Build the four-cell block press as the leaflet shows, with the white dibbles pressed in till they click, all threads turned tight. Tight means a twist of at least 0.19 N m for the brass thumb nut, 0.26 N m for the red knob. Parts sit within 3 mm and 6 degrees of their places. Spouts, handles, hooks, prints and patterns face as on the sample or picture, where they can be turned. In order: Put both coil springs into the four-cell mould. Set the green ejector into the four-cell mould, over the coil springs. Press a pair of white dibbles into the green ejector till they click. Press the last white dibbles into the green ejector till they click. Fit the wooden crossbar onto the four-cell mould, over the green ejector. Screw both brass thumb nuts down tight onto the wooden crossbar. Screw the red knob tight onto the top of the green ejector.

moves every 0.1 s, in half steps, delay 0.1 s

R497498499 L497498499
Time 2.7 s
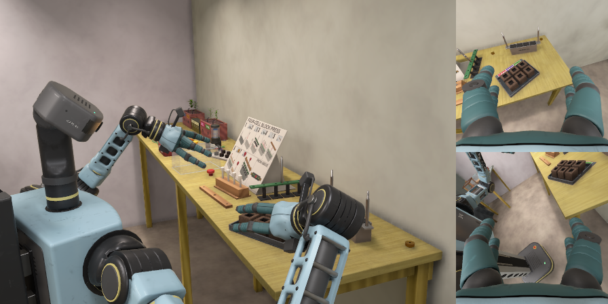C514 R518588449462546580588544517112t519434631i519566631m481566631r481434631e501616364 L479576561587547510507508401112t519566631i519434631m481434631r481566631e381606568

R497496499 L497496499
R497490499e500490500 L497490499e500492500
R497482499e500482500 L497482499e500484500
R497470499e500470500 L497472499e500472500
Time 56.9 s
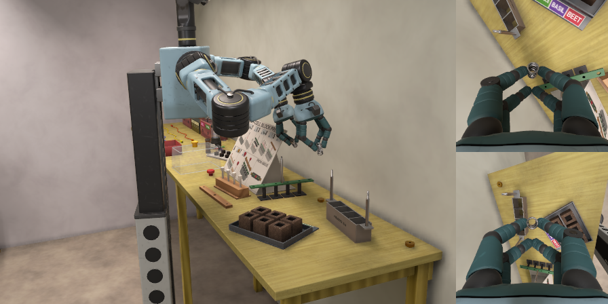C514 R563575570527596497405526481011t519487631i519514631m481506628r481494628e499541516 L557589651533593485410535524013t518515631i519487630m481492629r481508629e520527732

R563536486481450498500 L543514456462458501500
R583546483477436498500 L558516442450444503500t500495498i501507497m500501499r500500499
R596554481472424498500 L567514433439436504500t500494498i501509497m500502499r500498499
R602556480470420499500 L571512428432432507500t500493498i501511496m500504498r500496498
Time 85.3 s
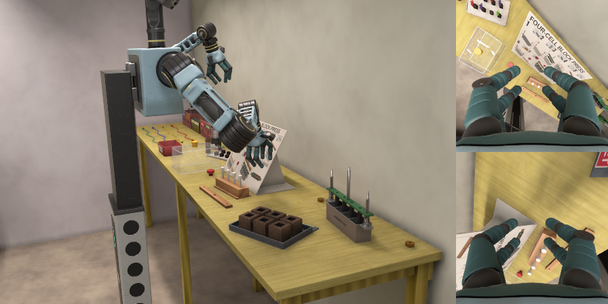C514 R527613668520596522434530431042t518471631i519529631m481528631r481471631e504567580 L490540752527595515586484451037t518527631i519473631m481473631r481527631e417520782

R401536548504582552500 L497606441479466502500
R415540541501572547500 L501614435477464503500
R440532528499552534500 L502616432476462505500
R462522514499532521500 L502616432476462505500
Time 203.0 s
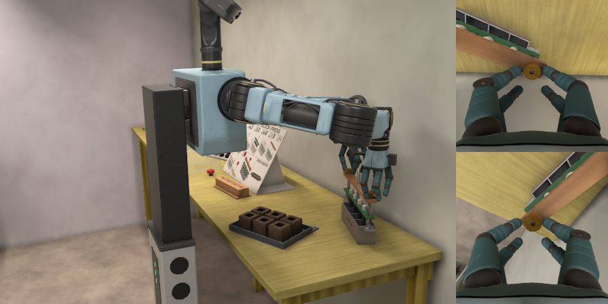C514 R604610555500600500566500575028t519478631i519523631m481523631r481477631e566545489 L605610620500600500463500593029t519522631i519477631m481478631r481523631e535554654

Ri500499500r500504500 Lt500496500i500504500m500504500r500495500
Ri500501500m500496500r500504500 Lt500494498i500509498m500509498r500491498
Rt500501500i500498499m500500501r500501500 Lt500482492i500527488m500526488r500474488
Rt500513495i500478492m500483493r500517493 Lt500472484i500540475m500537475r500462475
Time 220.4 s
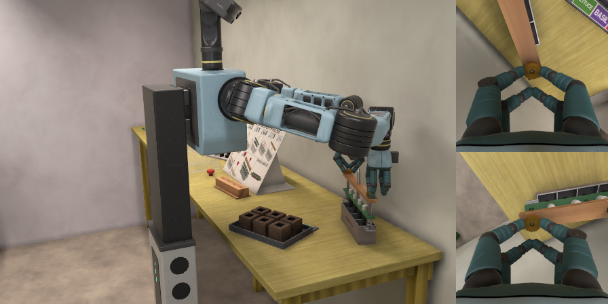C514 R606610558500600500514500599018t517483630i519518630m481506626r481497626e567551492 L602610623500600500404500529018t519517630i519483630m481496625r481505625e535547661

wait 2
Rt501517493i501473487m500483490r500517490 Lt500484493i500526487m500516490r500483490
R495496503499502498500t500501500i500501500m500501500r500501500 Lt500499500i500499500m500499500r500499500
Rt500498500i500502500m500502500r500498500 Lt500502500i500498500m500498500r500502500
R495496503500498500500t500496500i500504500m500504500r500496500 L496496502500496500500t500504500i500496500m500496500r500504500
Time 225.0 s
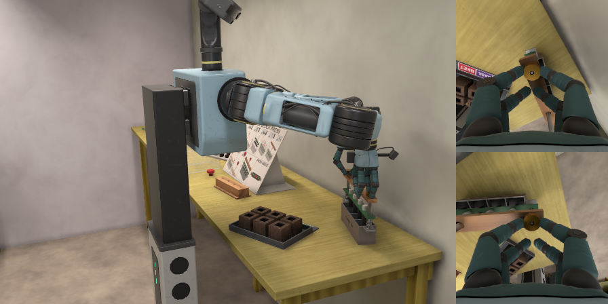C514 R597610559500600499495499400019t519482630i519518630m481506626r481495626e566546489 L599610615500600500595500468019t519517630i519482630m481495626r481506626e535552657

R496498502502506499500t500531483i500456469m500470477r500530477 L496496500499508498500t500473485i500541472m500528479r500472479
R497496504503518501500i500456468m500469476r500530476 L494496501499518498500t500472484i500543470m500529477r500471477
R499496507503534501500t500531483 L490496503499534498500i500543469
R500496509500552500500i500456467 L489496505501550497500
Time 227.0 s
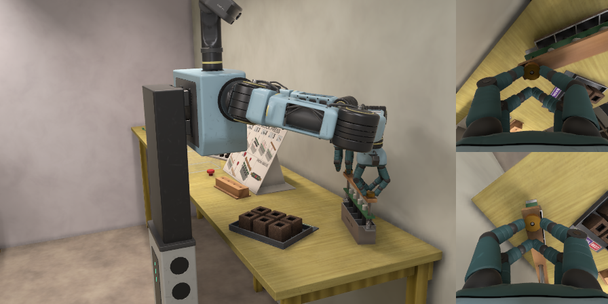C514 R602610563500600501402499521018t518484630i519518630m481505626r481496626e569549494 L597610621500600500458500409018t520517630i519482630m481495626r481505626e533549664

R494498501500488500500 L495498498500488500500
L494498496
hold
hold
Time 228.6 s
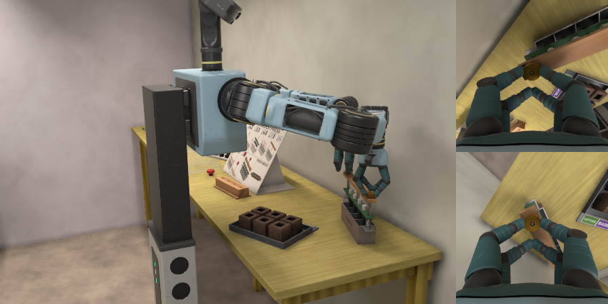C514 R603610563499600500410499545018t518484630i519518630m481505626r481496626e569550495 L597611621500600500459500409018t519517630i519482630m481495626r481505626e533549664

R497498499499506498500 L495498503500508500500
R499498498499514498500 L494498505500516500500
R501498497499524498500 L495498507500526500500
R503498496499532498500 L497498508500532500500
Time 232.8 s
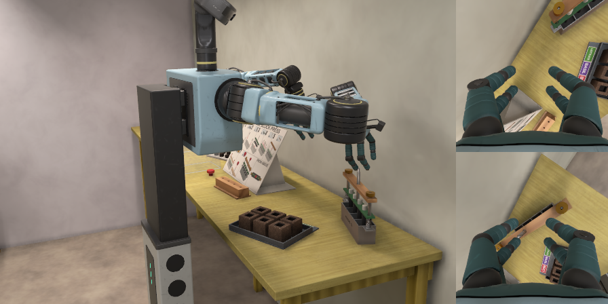C514 R598590577533594514446530421041t518472631i519529631m481528631r481472631e561542494 L569582654537593502448523418049t518533631i519467631m481468631r481533631e496539705

B475552551
B475550549
B478544544
B483535534
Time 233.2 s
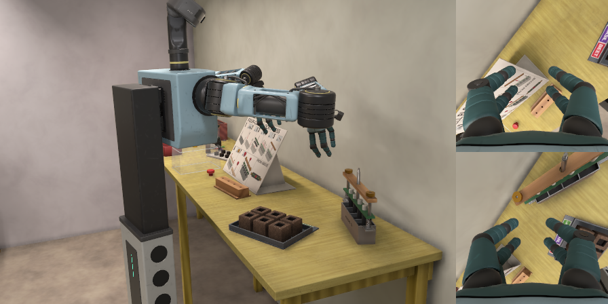C514 R576589615531593518459530414041t518472631i519529631m481528631r481472631e554542524 L537582686537593507461522411049t518533631i519467631m481468631r481533631e459539723

B490523522
B496509509
hold
hold
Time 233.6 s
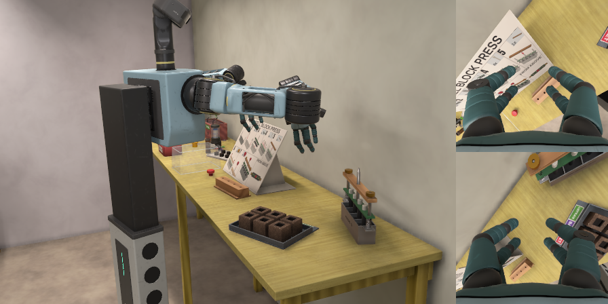C514 R567589627530593519464530412041t518472631i519529631m481528631r481472631e549542538 L524582695536593509466522409049t518533631i519467631m481468631r481533631e441539729

hold
hold
hold
R493496504
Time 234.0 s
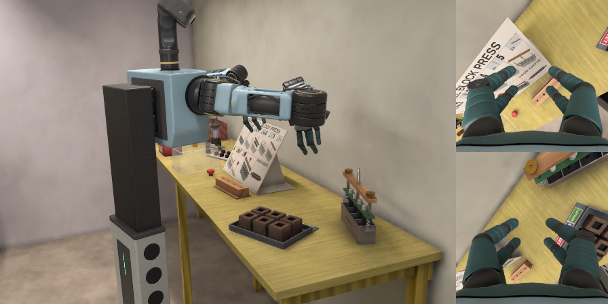C514 R569589625530593520463530412041t518472631i519529631m481528631r481472631e550542538 L526582694536593509466522409049t518533631i519467631m481468631r481533631e441539729

hold
hold
hold
hold
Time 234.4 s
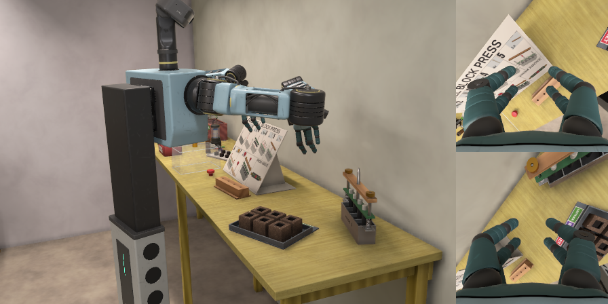C514 R569589625530593520463530412041t518472631i519529631m481528631r481472631e550542538 L525582694536593509466522409049t518533631i519467631m481468631r481533631e441539729

hold
hold
L485510514496490502500
L472524530490480503500
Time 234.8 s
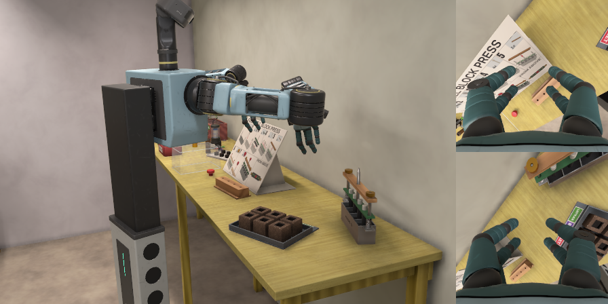C514 R569589625530593520463530412041t518472631i519529631m481528631r481472631e550542538 L525582694536593509466522409049t518533631i519467631m481468631r481533631e441539729

L452542551485464505500
L436556568481452507500
L426566580478442509500
L422570586478438509500
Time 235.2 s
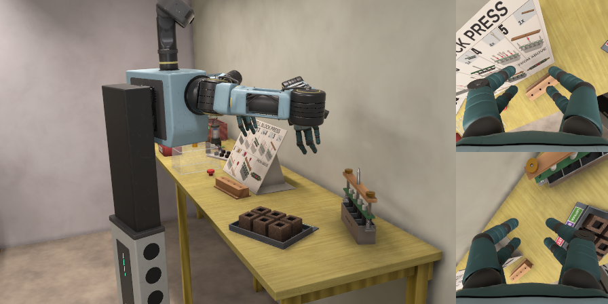C514 R569589625530593520463530412041t518472631i519529631m481528631r481472631e550542538 L517589703531595508486513402049t518533631i519467631m481468631r481533631e433542731

L421572587479436511500
L421572587481434512500
L422572586481434512500
L422572586483434511500
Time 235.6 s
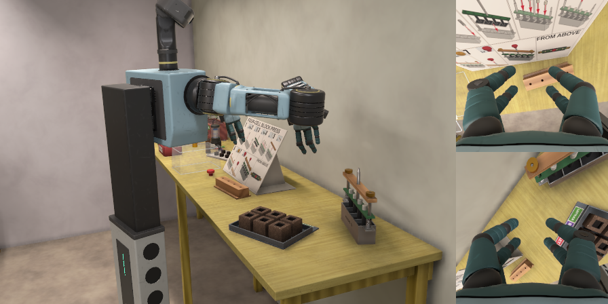C514 R569589625530593520463530412041t518472631i519529631m481528631r481472631e550542538 L504602718523597506524500403049t518533631i519467631m481468631r481533631e418545732

L421572587486436512500
L421572587487436513500
L420572585488434513500
L422572586489434514500
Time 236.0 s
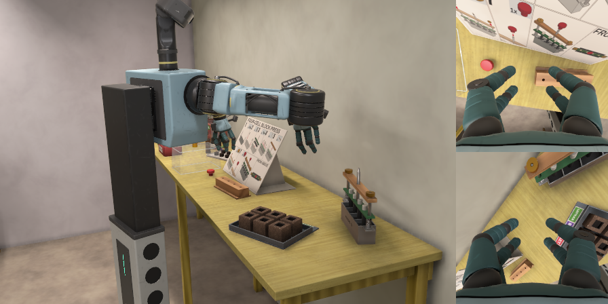C514 R569589625530593520463530412041t518472631i519529631m481528631r481472631e550542538 L490615734514599503560494420049t518533631i519467631m481468631r481533631e408547731

L422570586491434513500
L423570583493436513500
L429562576496442513500
L438554565496450511500e504506500
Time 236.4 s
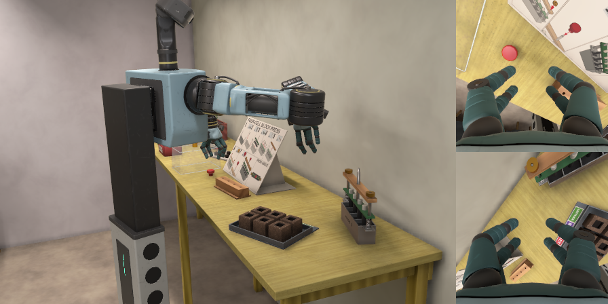C514 R569589625530593520463530412041t518472631i519529631m481528631r481472631e550542538 L477628748505600500586496450049t518533631i519467631m481468631r481533631e403548730

L458538546499464507500
L473522527500476504500
L487510513
hold
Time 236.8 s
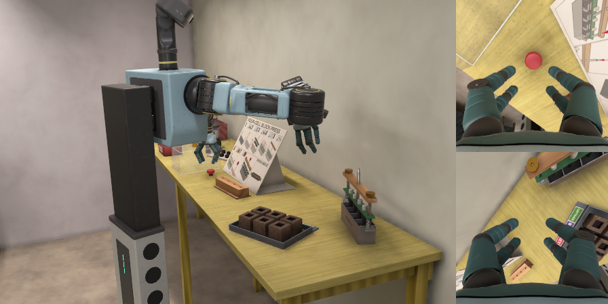C514 R569589625530593520463530412041t518472631i519529631m481528631r481472631e550542538 L469634756501600499595499469049t518533631i519467631m481468631r481533631e403549730

hold
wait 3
L500498496
L502498495
hold
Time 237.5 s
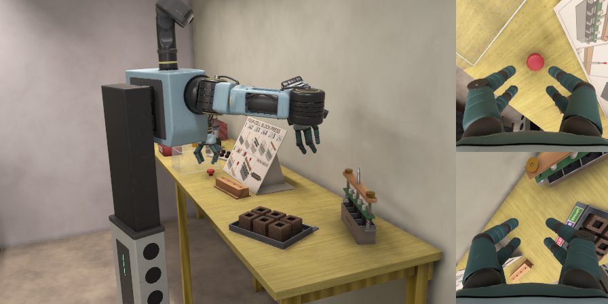C514 R569589625530593520463530412041t518472631i519529631m481528631r481472631e550542538 L469635757500600500595499470049t518533631i519467631m481468631r481533631e404549730

hold
hold
L504518494501500502500
L506540490
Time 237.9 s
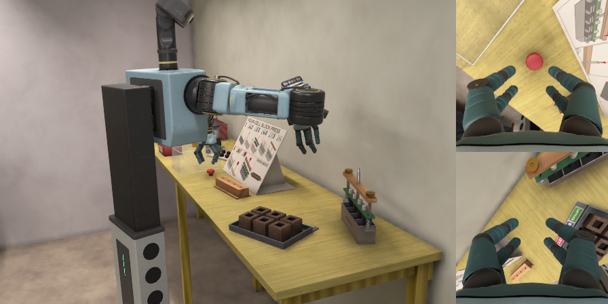C514 R569589625530593520463530412041t518472631i519529631m481528631r481472631e550542538 L470635756500600500595500470049t518533631i519467631m481468631r481533631e404550730

L505560488
L503566492
L502554495
L500536496
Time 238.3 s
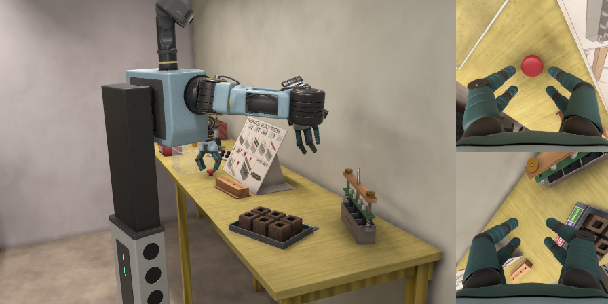C514 R569589625530593520463530412041t518472631i519529631m481528631r481472631e550542538 L471645755499600500595501470049t518533631i519467631m481468631r481533631e407553730

L498518496
hold
hold
hold
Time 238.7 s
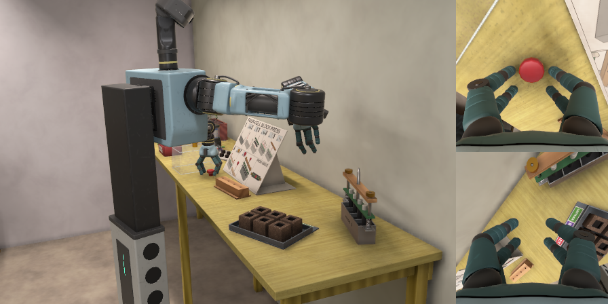C514 R569589625530593520463530412041t518472631i519529631m481528631r481472631e550542538 L471648755500600500595500470049t518533631i519467631m481467631r481533631e409555730

hold
L498498501t500488500i500512500m500512500r500488500
hold
L498498501502500499500t500492500i500508500m500508500r500492500
Lt500496498i500509497m500507498r500493498
Lt500490496i500519493m500515495r500485495
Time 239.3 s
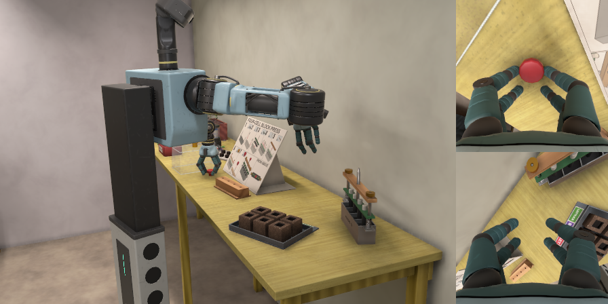C514 R569589625530593520463530412041t518472631i519529631m481528631r481472631e550542538 L471648755500600500595500470034t518524631i519474632m481478631r481523631e409555730

Lt500483494i500527489m500523491r500477491
hold
Lt500481494i500527490m500513495r500487495
Lm500507497r500493497
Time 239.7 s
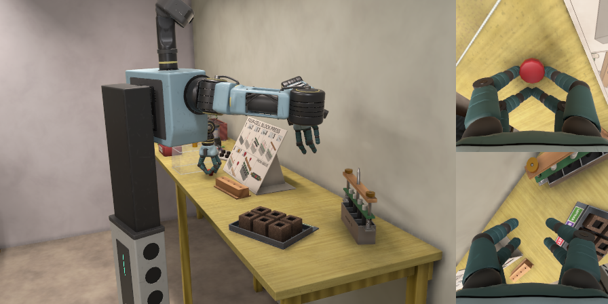C514 R569589625530593520463530412041t518472631i519529631m481528631r481472631e550542538 L471648755500600501595500470031t518524630i519476631m481494625r481506625e409555730

hold
hold
R497508499496486497500t500499500r500499500 L497478499
R496518500491470496500 L498454496
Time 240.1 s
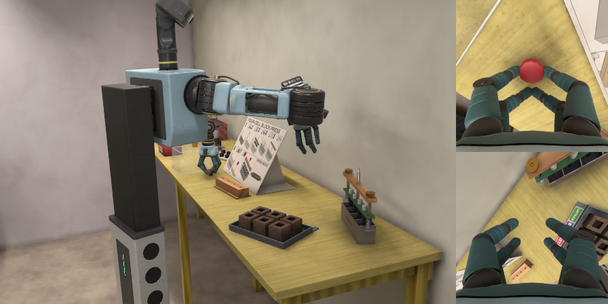C514 R569589625530593520464530412041t518472631i519529631m481528631r481472631e550542538 L471648755500600501595500470031t518523630i519476631m481494626r481506626e409555730

R493532504484448490500 L504426494499492498500
R491540504480432488500 L511410486501480497500
R491548504478420484500 L529400468501454493500i500529489
R491550504478418484500 L546400450501428488500
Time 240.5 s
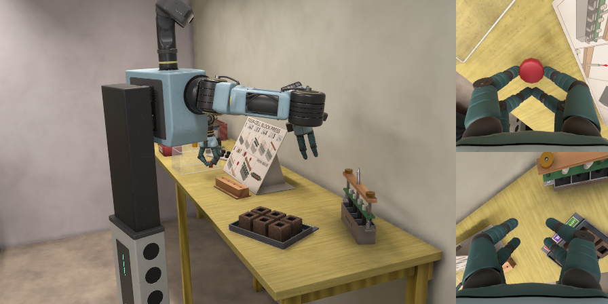C514 R568595626529594520495522403042t518471631i519529631m481528631r481471631e550543539 L472636754501600501597499477031t518523630i519476631m481494626r481506626e405551730

R493550504479426486500 L562404435499406485500
R493546504483440488500 L570408429498394483500
R495530503489462492500 L572410426495390482500
R496514500 L571410424493390481500e529488508
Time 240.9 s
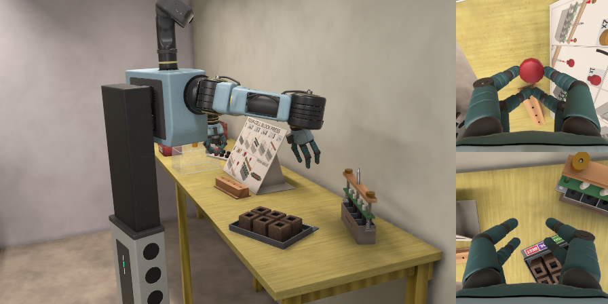C514 R567604627528594521537510408042t518471631i519529631m481528631r481471631e550545540 L482619744509600504595490531031t518523630i519476631m481494626r481506626e403547730

L570410425490390480500e536488509
L570410425488390477500e542490508
L570410425486392476500e553492507
L572410426483392475500
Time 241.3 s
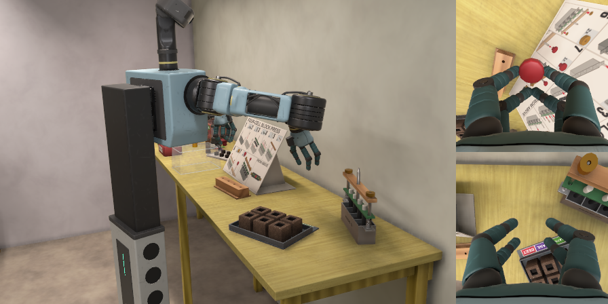C514 R566605628528594521541508409042t518471631i519529631m481528631r481471631e550546540 L495604731517598508554483582031t518523630i519476631m481494626r481506626e408546731

L570412426480392474500
L570412426478392473500
L570412426476394474500
L569412427475398472500
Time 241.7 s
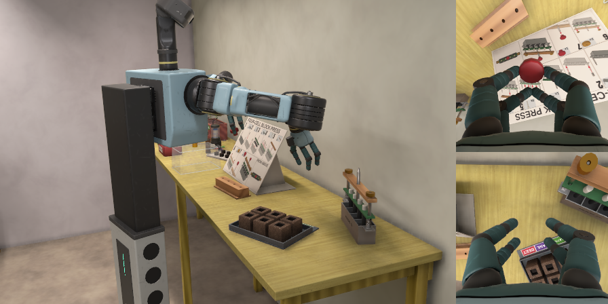C514 R566605628528594521541508409042t518471631i519529631m481528631r481471631e550546540 L508588719526596512492490599031t518523630i519476631m481494626r481506626e419544732

L562422435476408474500
L549436446479424477500
L529460468486452485500
L512480483
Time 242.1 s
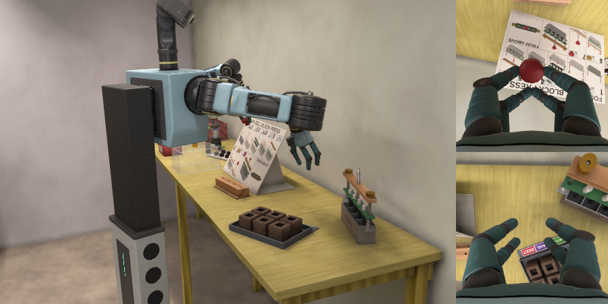C514 R567605627528594521541508409042t518471631i519529631m481528631r481471631e550546540 L520575708533593515441508580031t518523630i519476631m481494626r481506626e434543731

hold
hold
hold
hold
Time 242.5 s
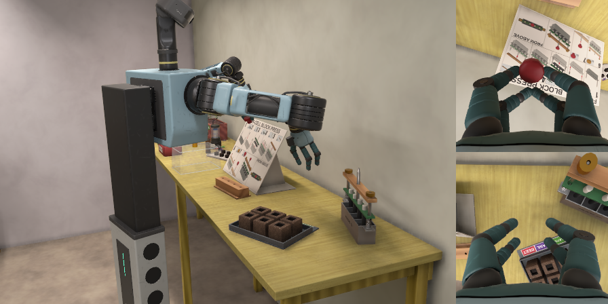C514 R566605627528594521541508409042t518471631i519529631m481528631r481471631e550546540 L520574707534593515438510578031t518523630i519476631m481494626r481506626e435543731

hold
hold
R499500498 L496500500
hold
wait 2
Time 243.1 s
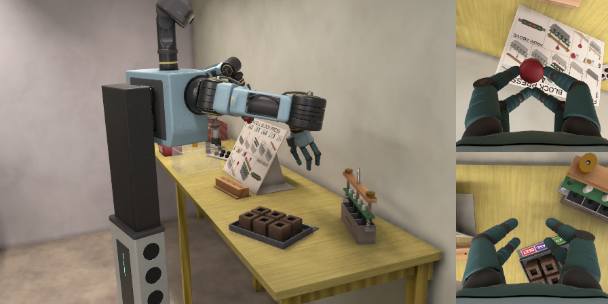C514 R567605627528594521541508409042t518471631i519529631m481528631r481471631e550546539 L520574707534593515439510578031t518523630i519476631m481494626r481506626e434543731

hold
B501499494
B504497484
B507494472
R503500496 B509492461
B510490452
